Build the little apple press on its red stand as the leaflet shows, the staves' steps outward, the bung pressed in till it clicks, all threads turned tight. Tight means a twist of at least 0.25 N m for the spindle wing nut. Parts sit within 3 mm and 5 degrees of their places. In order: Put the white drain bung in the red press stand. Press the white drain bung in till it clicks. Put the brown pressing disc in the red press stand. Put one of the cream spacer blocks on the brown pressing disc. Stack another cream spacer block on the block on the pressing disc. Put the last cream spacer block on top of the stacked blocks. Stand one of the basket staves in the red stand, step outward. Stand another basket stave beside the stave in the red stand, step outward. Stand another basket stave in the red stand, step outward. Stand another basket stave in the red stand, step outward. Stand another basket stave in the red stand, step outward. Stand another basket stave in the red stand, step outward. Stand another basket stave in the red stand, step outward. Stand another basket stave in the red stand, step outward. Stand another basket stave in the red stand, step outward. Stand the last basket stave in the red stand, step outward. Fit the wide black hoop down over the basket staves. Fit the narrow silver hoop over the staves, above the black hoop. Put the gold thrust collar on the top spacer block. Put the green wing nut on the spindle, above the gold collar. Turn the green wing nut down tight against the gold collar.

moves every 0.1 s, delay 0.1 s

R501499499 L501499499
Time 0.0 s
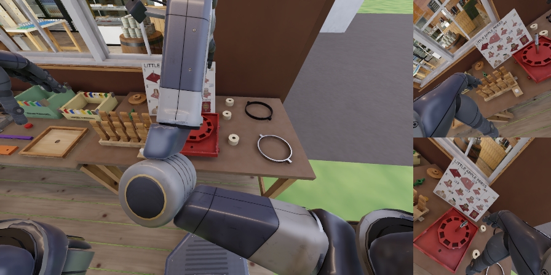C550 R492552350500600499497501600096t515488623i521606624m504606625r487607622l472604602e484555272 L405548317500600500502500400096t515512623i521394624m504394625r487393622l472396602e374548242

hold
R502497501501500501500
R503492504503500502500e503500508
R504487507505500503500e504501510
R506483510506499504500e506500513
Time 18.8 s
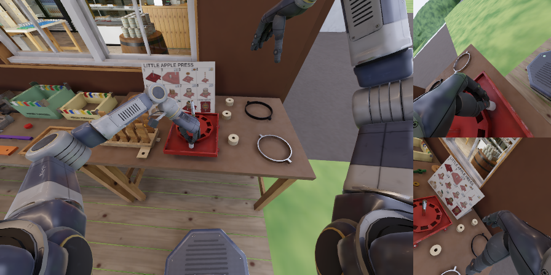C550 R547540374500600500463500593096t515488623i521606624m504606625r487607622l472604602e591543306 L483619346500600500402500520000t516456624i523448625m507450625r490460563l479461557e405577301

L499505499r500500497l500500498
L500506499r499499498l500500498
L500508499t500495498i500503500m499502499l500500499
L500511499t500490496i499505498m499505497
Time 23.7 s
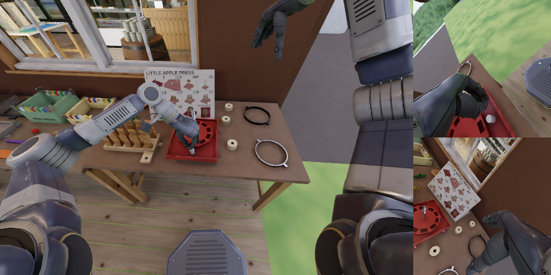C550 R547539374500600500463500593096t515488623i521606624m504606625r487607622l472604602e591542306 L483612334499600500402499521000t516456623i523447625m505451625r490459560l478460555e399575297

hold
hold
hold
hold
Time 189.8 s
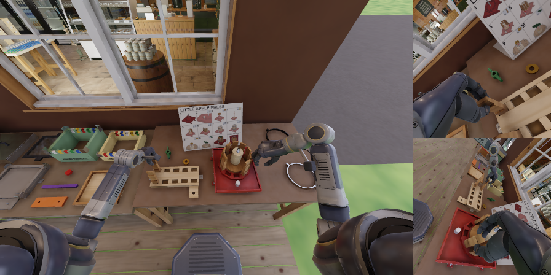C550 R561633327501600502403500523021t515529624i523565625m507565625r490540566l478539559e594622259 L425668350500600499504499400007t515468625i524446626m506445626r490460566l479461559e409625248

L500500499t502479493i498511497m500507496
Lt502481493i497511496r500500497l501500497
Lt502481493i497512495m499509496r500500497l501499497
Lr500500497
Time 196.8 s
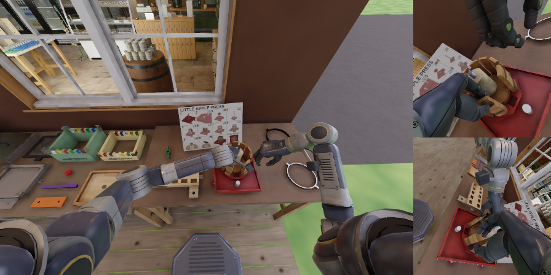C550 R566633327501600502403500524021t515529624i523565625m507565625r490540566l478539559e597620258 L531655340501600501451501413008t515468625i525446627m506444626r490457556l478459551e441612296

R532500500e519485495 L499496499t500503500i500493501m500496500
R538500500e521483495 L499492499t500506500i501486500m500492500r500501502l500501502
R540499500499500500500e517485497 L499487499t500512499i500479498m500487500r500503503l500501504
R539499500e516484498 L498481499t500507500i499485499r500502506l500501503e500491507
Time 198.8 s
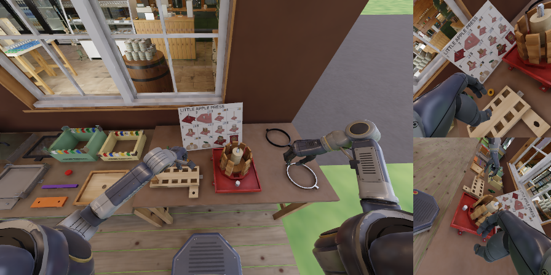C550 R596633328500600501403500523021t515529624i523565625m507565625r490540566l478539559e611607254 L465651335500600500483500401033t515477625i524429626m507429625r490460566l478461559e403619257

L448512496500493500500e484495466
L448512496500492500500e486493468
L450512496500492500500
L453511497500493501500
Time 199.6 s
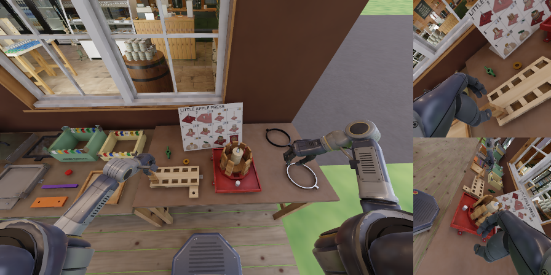C550 R596633328501600501403500523021t515529624i523565625m507565625r490540566l478539559e611607255 L428660333500600500502500400033t515477625i524429626m506429625r490460566l478461559e395614235

L494501498500499500500
L498500499
hold
hold
L500504498t500495500i500506500m500505500
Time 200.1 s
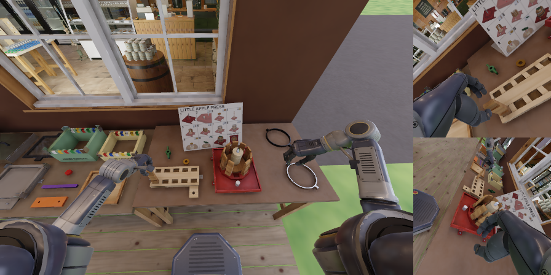C550 R596633328501600501403500523021t515529624i523565625m507565625r490540566l478539559e611607255 L426660333500600500503500400033t515477625i524429626m506429625r490460566l478461559e395614235

L500510497t500494500
L500513498t500494500i500507500m500505500
L500514499t500495500i500507500m500506500
L499512498500499501500t500495500i500507500m500505500
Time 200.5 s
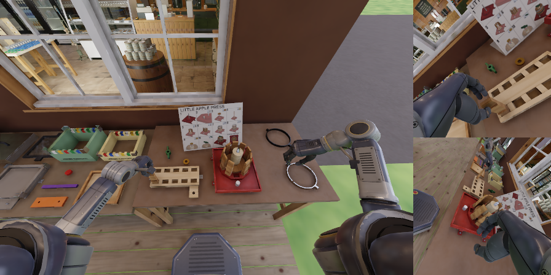C550 R596633328501600501403500523021t515529624i523565625m507565625r490540566l478539559e611607255 L426665333500600499503499400021t515471625i524436626m506435626r490460566l478461559e397615234

L500508499t500495500i500507500m500506500
L500504499t500495500i500507500m500506500
L500501499t499495500i500507500m500506500
Lt500499499i500503499m500506499
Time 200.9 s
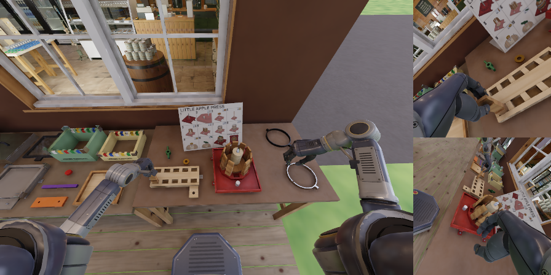C550 R596633328501600501403500523021t515529624i523565625m507565625r490540566l478539559e611607255 L426668333499600499504499400008t515466625i524444626m507442626r490460566l478461559e398616233

Lt500495498i499505498m500502499
Lt501487496i498507497m499504498r500500498l500500499
Lt502480494i498509497m499506497r500500497l501500497
L500500499t502479493i497510496m499508496r500500497
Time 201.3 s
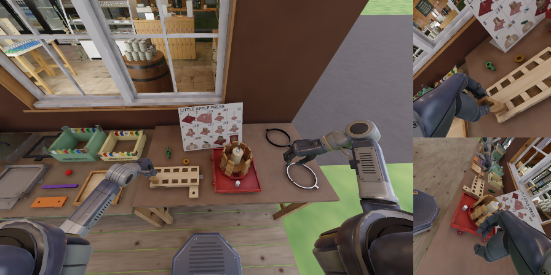C550 R596633328501600501403500523021t515529624i523565625m507565625r490540566l478539559e611607255 L426668333499600499504499400006t515466625i524446626m506444626r490460565l478461559e398616233

Lr500500497l501499497
Li497511496r500500497
Lt503481493r500500497l500500498
L499499499r500500497l500500498
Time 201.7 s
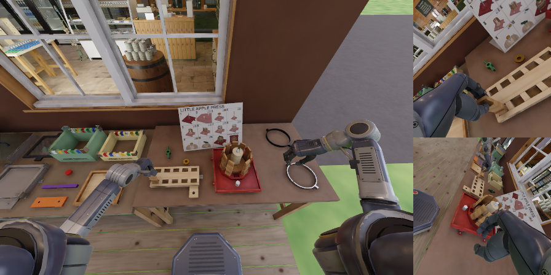C550 R596633328501600501403500523021t515529624i523565625m507565625r490540566l478539559e611607255 L426668333499600500504500400005t515465625i524446626m506444625r490460561l479460555e398616233

L499497499
L499493499r500499497l500499498
L500486499
L501479499e492493504
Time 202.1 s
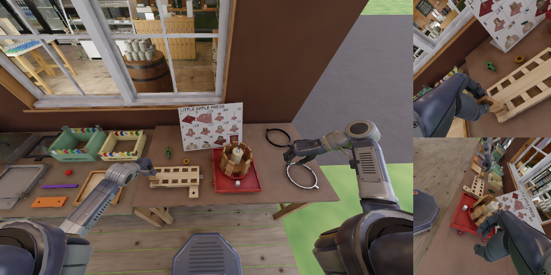C550 R596633328501600501403500523021t515529624i523565625m507565625r490540566l478539559e611607255 L426666333499600499504499400005t515465625i524445626m506444625r491459558l479459553e397616234

L504472499r499499499l500499499
L508467499
L517465500
L525466500r500498499l500500499
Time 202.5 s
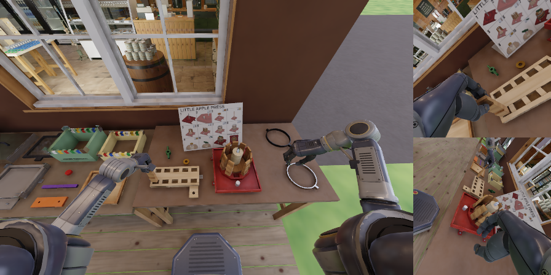C550 R596633328501600501403500523021t515529624i523565625m507565625r490540566l478539559e611607255 L429653333499600500504500400005t515465624i524445626m506444625r490458557l478458552e394613238

L535471500e502503529
L542475501501500500500e506503536
L547477501e510503542
L549479500e515503547
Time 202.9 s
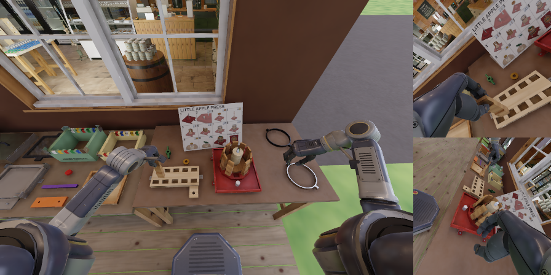C550 R596633328501600501403500523021t515529624i523565625m507565625r490540566l478539559e611607255 L445641333499600500504500400005t515465624i524445626m506444625r490457556l478458551e397615254

L550479500e519500551
L550479501e523496553
L550479501e526492554
L550479500501501499500e531489551
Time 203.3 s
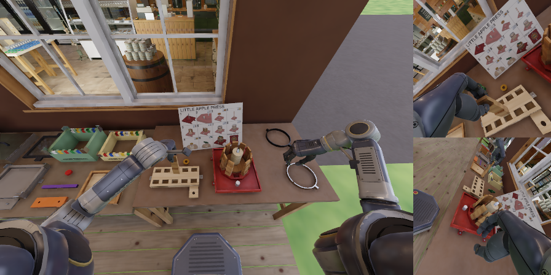C550 R596634328501600501403500523021t515529624i523565625m507565625r490540566l478539559e611607254 L467632334499600500504500400005t515465624i524445626m506444625r490457556l478458551e407613277

L551479500e536487548
L550479500e541484544
L550479500e544482539
L550479500e546480534
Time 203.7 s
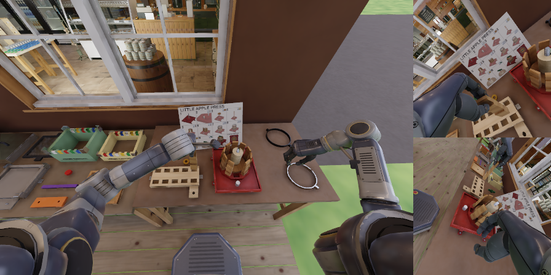C550 R596633328501600501403500523021t515529624i523565625m507565625r490540566l478539559e611607254 L490622335500600501503501400005t515464624i524445626m506444625r490457556l478458551e424606297

L550479500501500500500e548479529
L549479500e548478523
L549479499e548478517
L549479500e547477513
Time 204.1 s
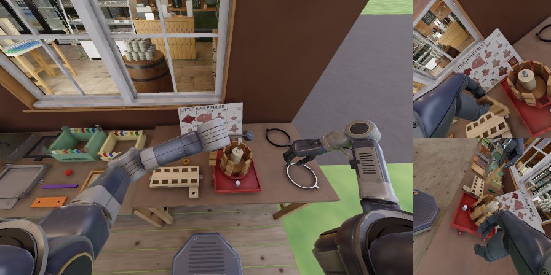C550 R596633328501600501403500523021t515529624i523565625m507565625r490540566l478539559e610607254 L512613335499600501504501400005t515464624i524445626m506444625r490457556l478458551e446596307

L547482500e544478508
L543486500e540481503
L536496500e531488499
L528509499501501499500
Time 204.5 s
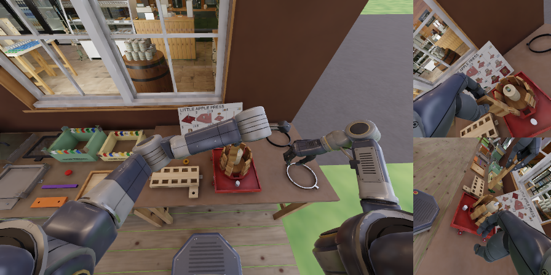C550 R596633328501600501403500523021t515529624i523565625m507565625r490540566l478539559e610607254 L533606336499600501503501400005t515464624i524445626m506444625r490457556l478458551e464588309

L518524499
L510536499
L504545500
L500550499e493521491
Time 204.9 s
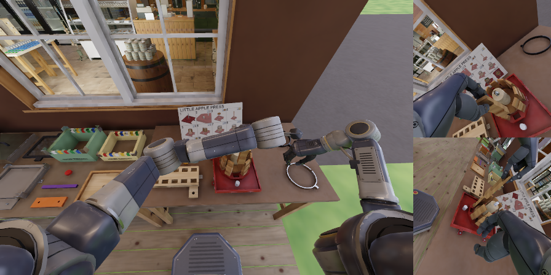C550 R596633328501600501403500523021t515529624i523565625m507565625r490540566l478539559e610607254 L541619336500600502503502400005t515464624i524445626m506444625r490457556l478458551e466594306

L498549499e492519491
L498545499e495518491
L499536498
L499527498
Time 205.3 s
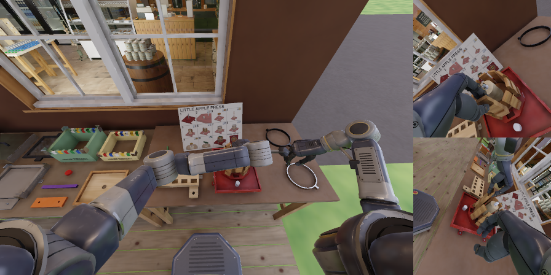C550 R596633328501600501403500523021t515529624i523565625m507565625r490540566l478539559e610607254 L541641336500600502503502400005t515464624i524445626m506444625r490457556l478458551e463602302

L499517499
L499510499
L499503499
hold
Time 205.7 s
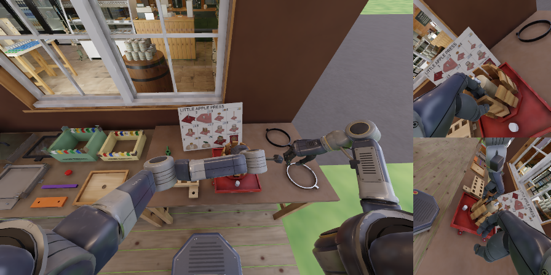C550 R596633328501600501403500523021t515529624i523565625m507565625r490540566l478539559e610607254 L541648336500600502503502400005t515464624i524445626m506444625r490457556l478458551e463604300

hold
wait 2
L498499499
hold
hold
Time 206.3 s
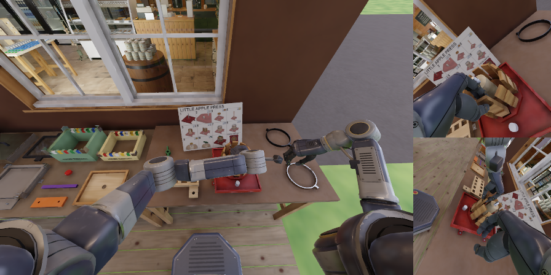C550 R596633328501600501403500523021t515529624i523565625m507565625r490540566l478539559e610607254 L541648336500600502503502400005t515464624i524445626m506444625r490457556l478458551e463604300

hold
L499499498500499500500
L499500498501498500500
L499501498501497500500
L498503497501495500500
L498503497501496499500
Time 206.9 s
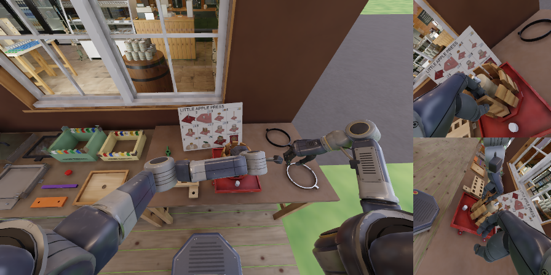C550 R596633328501600501403500523021t515529624i523565625m507565625r490540566l478539559e610607254 L541648336500600503507503400005t515464624i524445626m506444625r490457556l478458551e464605300

L499503498
L499503499500499500500
L499504499
L499504499
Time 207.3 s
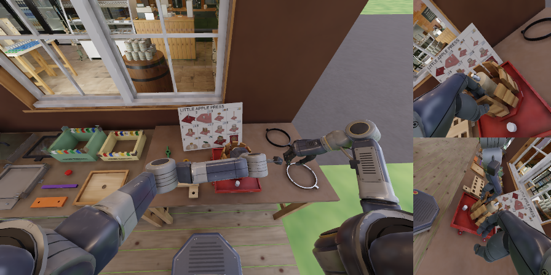C550 R596633328501600501403500523021t515529624i523565625m507565625r490540566l478539559e610607254 L540650336500600503510503401005t515464624i524445626m506444625r490457556l478458551e464606299

L499504499
L499504499
L499504498
L499504498
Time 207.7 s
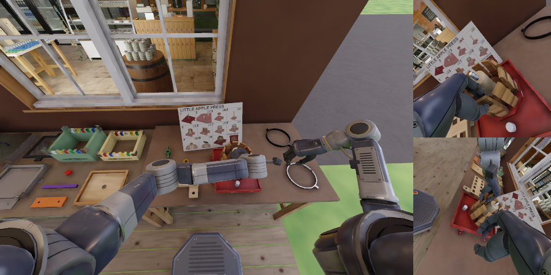C550 R596633328501600501403500523021t515529624i523565625m507565625r490540566l478539559e610607254 L540652336500600503510503401005t515464624i524445626m506444625r490457556l478458551e464606298

L499505499
L499504499
L499502499
hold
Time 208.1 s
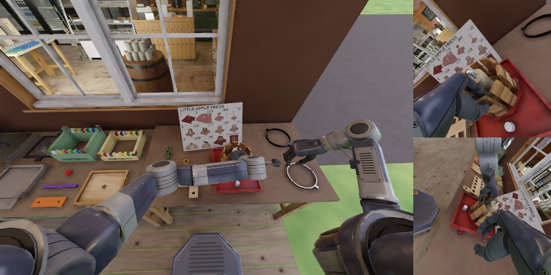C550 R596633328501600501403500523021t515529624i523565625m507565625r490540566l478539559e610607254 L540655335500600503510503401005t515464624i524445626m506444625r490457556l478458551e464607298

L499500499
hold
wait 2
Lt501491497i499506498m500504498
L499500499t501500500i500501500m500501500
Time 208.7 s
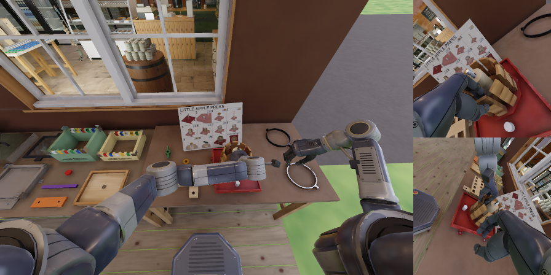C550 R596633328501600501403500523021t515529624i523565625m507565625r490540566l478539559e610607254 L540655335500600503510503401006t515465625i524445626m506444626r490457556l478458551e464607298

Lt500501500i500498500m500499500
L499499499t500502500i499497500m500497500
L499496499t500503500i500496500m500496500
L499492499t500507500i500490500m500492500r500501502l500501501e500495504
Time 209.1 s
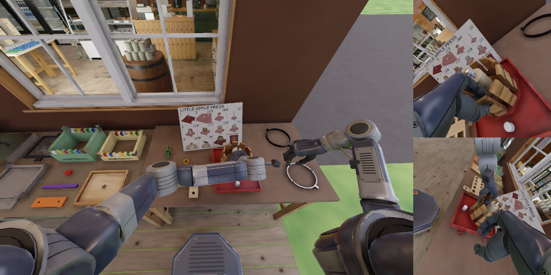C550 R596633328501600501403500523021t515529624i523565625m507565625r490540566l478539559e610607254 L541655336500600503510503401012t515468625i523442626m506441626r490457556l478458551e464607298

L498487499t500504500i500492499m500494500r500504504l501503503e500493505
L498481499i500495499r500501505l500501504
L499476497r500501503l501501503
L499472493r500499504l501500505
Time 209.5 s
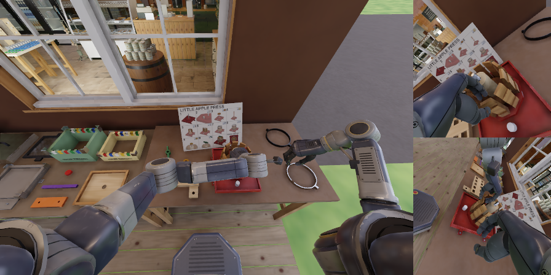C550 R596633328501600501403500523021t515529624i523565625m507565625r490540566l478539559e610607254 L540647335500600503510503401022t515472625i524435626m506435626r490459561l478460555e464604300

L499476487t500499500
L499482482r500499503l500500504
L500490479r500500502
L500497479i500501500e503500499
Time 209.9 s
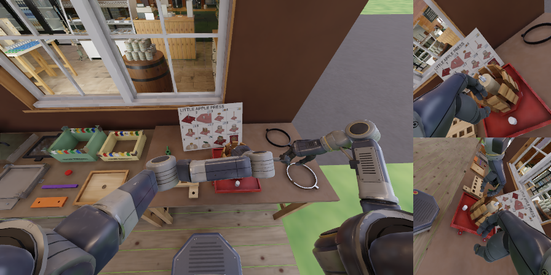C550 R596633328500600501403500523021t515529624i523565625m507565625r490540566l478539559e610607254 L541639328500600503510503401022t515471625i524435626m506435626r490458564l478461559e465604300

L500502483r500501501
L499503488r500501501
L499502493
L499500497
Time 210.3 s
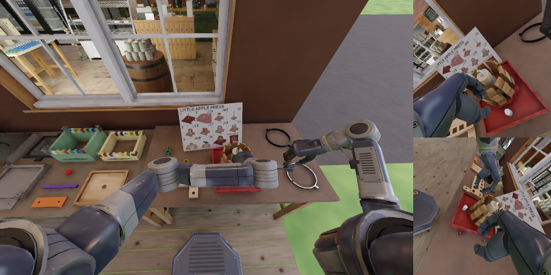C550 R596633328501600501403500523021t515529624i523565625m507565625r490540566l478539559e610607254 L541640323500600503510503401021t515471625i524436625m506435626r490460566l478461560e466604299

hold
hold
B502499498
B507495492
B514488484
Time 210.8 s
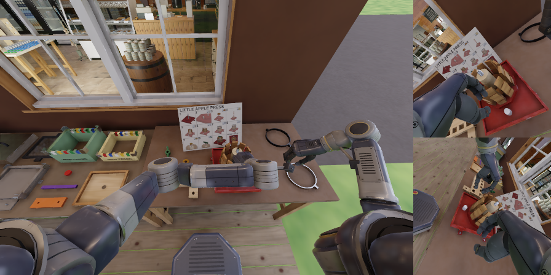C549 R596633328501600501403500523021t515529624i523565625m507565625r490540566l478539559e611607255 L541640324500600503510503401021t515471625i524436625m506435626r490460566l478461560e467604300

B521482476
B527476469
B533471462
B538466456
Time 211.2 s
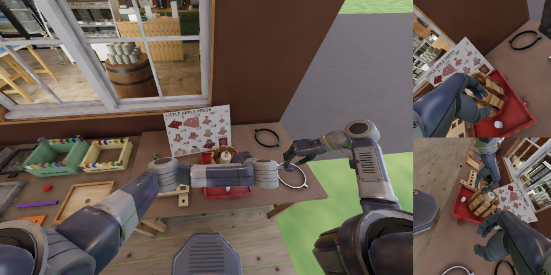C550 R596633329501600501403500523021t515529624i523565625m507565625r490540566l478539559e611607255 L541640324500600503510503401021t515471625i524436625m506435626r490460566l478461560e467604300

B542463451
B546460447
B548457443
B549455442
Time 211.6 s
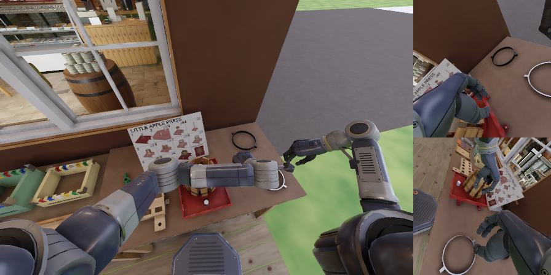C550 R596633328501600501403500523021t515529624i523565625m507565625r490540566l478539559e611607254 L541640323500600503510503401021t515471625i524436625m506435626r490460566l478461560e467604299

B549455442
B549456442
B547457443
B545459446
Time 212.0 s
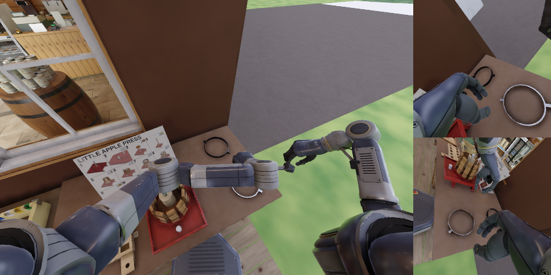C550 R596634328500600501403500523021t515529624i523565625m507565625r490540566l478539559e610607253 L541640323500600503510503401021t515471625i524436625m506435626r490460566l478461560e466604299

B542463451
B538467456
B533471462
B527476468
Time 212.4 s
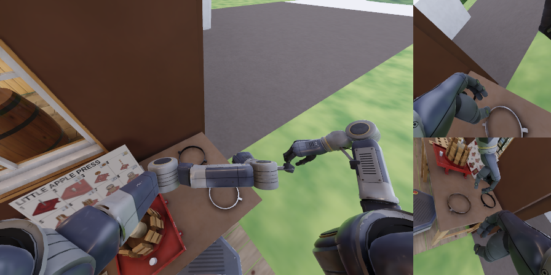C550 R595634327500600501403500523021t515529624i523565625m507565625r490540566l478539559e609607253 L540640322500600503510503401021t515471625i524436625m506435626r490460566l478461560e465604298

B521483476
B514489484
B507494492
hold
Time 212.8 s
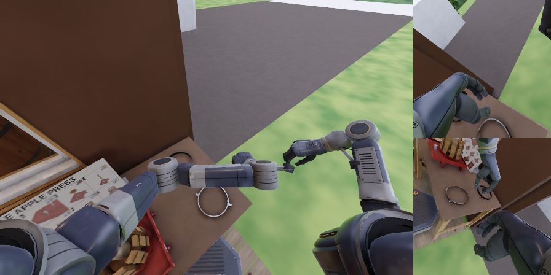C550 R595634327500600501403500523021t515529624i523565625m507565625r490540566l478539559e609607253 L540640322500600503510503401021t515471625i524436625m506435626r490460566l478461560e465604298

hold
hold
L500500500
hold
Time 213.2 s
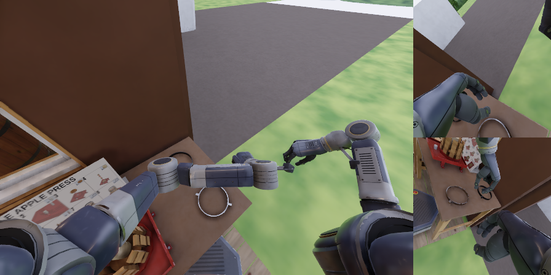C550 R596633328501600501403500523021t515529624i523565625m507565625r490540566l478539559e611607255 L541640323500600503510503401021t515471625i524436625m506435626r490460566l478461560e466604300

hold
hold
hold
hold
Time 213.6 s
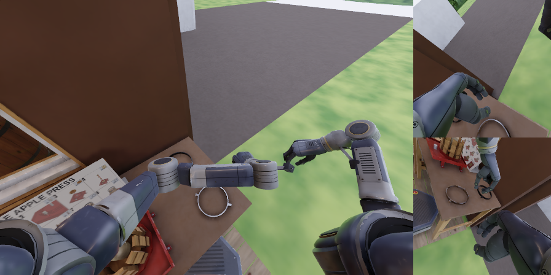C550 R596633328501600501403500523021t515529624i523565625m507565625r490540566l478539559e610607254 L541640323500600503510503401021t515471625i524436625m506435626r490460566l478461560e466604299

hold
Lt500502500i500497501m500501499
Lt500511502i499486503m499510492
Lt500525502i497472502m499521474
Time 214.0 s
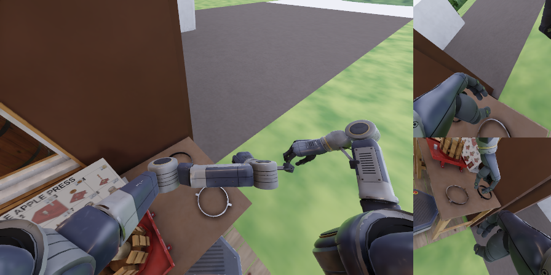C550 R596633328500600501403500523021t515529624i523565625m507565625r490540566l478539559e610607254 L541640323500600503510503401025t515474625i524430627m506438623r490460566l478461560e466604299

Lt500534499i493467498m500520459
Lt501529496i493475495m501509462
Li495487496m501501480
Lt500508498m501500493
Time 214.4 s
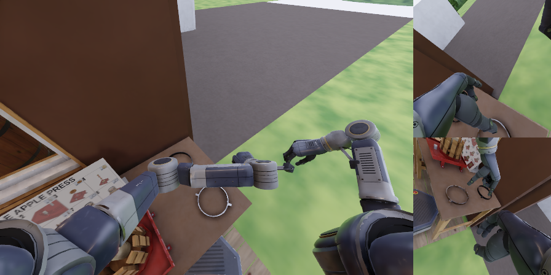C550 R596633328501600501403500523021t515529624i523565625m507565625r490540566l478539559e610607254 L541640323500600503510503401067t515509624i516397625m506457578r490460566l478461560e466604299

Lm500499496
hold
hold
Rt500497501i500504502m500498499
Rt500486502i499516503m499487489
